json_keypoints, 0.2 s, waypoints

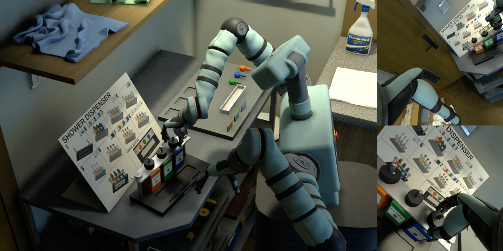R 499 -18 129, 0 -1 -100, 89 -46 0, 40, tips 12 13 104, 20 65 106, 5 65 105. L 301 384 315, 0 0 -100, -100 0 0, 81, tips 13 10 103, 18 -89 104, 3 -90 105. Base. Camera 203 1410 1329, 13 -78 -61, -99 -15 -2
{"right": {"points": [498.7, -17.8, 249.3, 472.3, -4.6, 129.2, 525.1, -32.3, 129.4], "thumb": [12.0, 13.0, 104.1], "index": [20.2, 65.3, 105.5], "middle": [5.1, 64.9, 105.2]}, "left": {"points": [301.7, 383.7, 434.8, 251.1, 383.5, 315.0, 351.7, 383.6, 314.7], "thumb": [12.7, 10.3, 103.3], "index": [17.8, -89.0, 104.3], "middle": [3.4, -89.5, 105.2]}, "base": [0.0, 0.0, 0.000]}

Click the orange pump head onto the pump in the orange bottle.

{"right": {"points": [498.9, -18.4, 268.8, 472.3, -5.1, 148.7, 525.5, -33.0, 148.9], "thumb": [12.2, 13.1, 104.1], "index": [20.1, 65.9, 105.5], "middle": [5.2, 65.0, 105.1]}, "left": {"points": [301.7, 383.7, 434.8, 251.1, 383.6, 314.9, 351.7, 383.7, 314.7]}}
